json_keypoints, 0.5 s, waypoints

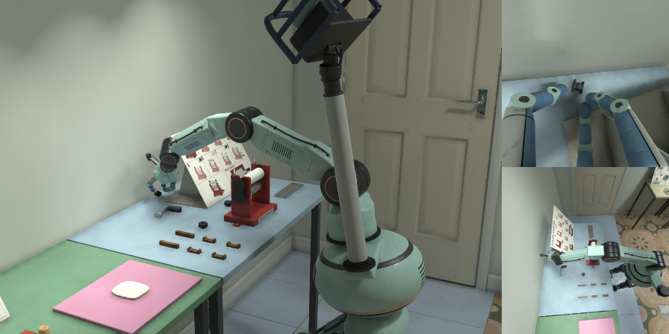R 716 -293 47, 42 -52 -75, -72 -69 7, 23, tips 0 -39 146, 8 5 147, -9 5 146. Base. Camera -323 1749 835, 30 -91 -30, -95 -31 -1
{"arm": {"points": [666.4, -230.9, 136.5, 731.9, -278.2, 45.2, 700.8, -307.7, 48.4], "thumb": [0.0, -39.3, 146.5], "index": [8.0, 4.7, 146.8], "middle": [-8.8, 4.7, 146.5]}, "base": [0.0, 0.0, 0.000]}

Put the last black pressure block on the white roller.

{"arm": {"points": [682.2, -249.1, 111.7, 748.1, -295.9, 20.4, 717.2, -325.6, 23.5], "thumb": [0.0, -39.8, 146.5], "index": [8.2, 5.0, 147.0], "middle": [-8.6, 4.5, 147.2]}}
